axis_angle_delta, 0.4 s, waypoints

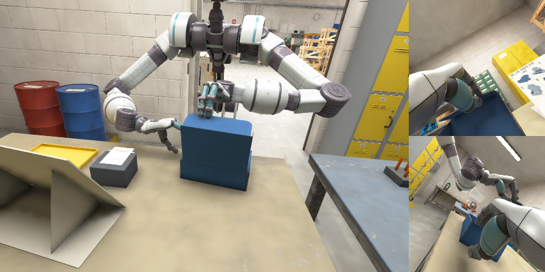R 580 5 66, -2 69 -73, -3 73 69, 65, tips 21 15 153, 30 101 154, 6 101 155. L 678 122 252, 85 3 -53, -53 -3 -85, 0, tips 22 -48 153, 32 -65 154, 6 -66 154. Base. Camera 1319 291 498, -87 -23 -44, -28 96 6

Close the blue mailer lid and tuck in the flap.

right position: 0.0 -0.1 -0.5; rotation: -0.93 0.34 0.13 0.8; gripper: 5.0; thumb: 0.0 0.0 0.0; index: 0.0 0.0 0.0; middle: 0.1 -1.0 -0.2
left position: -0.9 -0.2 1.6; rotation: -0.03 1.00 -0.03 15.5; thumb: 0.0 -0.3 -0.2; index: 0.0 0.2 -0.1; middle: 0.0 0.1 -0.1
base: 0.0 0.0 0.0
